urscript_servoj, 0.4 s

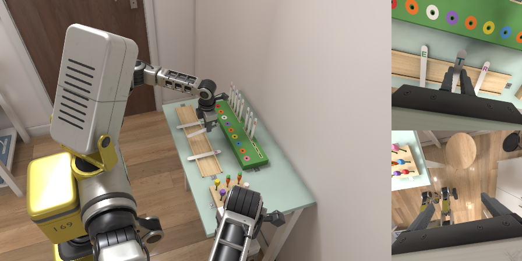R joints -11 115 35 127 122 -92 48, 298 -286 261, 0 0 -100, 0 -100 0, 110. L joints 83 53 -89 95 83 -84 37, 484 276 73, 6 0 -100, -8 -100 -1, 17. Torso joints 349. Base. Camera 114 -502 947, 26 64 -72, 93 -37 1
servoj([-0.1959, 2.0003, 0.6043, 2.2242, 2.1356, -1.5971, 0.8357]) # right
rq_move(0) # right
servoj([1.4534, 0.9328, -1.5447, 1.6511, 1.4510, -1.4638, 0.6481]) # left
rq_move(215) # left
set_torso([0.349])
set_base([0.000, 0.000, 0.0000])

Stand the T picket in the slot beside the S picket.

servoj([-0.1950, 2.0015, 0.6055, 2.2231, 2.1374, -1.5983, 0.8355]) # right
servoj([1.5130, 0.9138, -1.5452, 1.8583, 1.1517, -1.2630, 0.9338]) # left
rq_move(255) # left
